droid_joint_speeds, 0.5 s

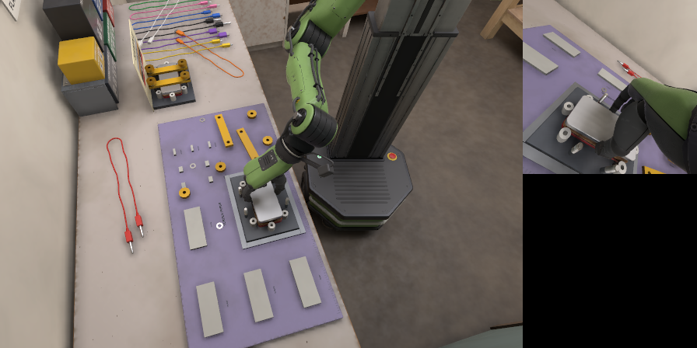R joints 8 36 92 -88 72, 472 -476 59, 2 -1 -100, 29 -96 1, 36, tips 15 11 124, 15 80 125, 7 45 63, -10 43 56. Torso joints 804. Base. Camera 811 -484 728, -51 1 -86, 0 100 1

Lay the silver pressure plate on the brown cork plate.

[0.03, -0.02, -0.05, -0.01, -0.04, 0.79, 0.000, 0.000, 0.000, 0.000, 0.000, 0.000, 0.000, 0.000, 0.000, 0.000, 0.000, 0.000, 0.000, 0.000, 0.000, 0.000]
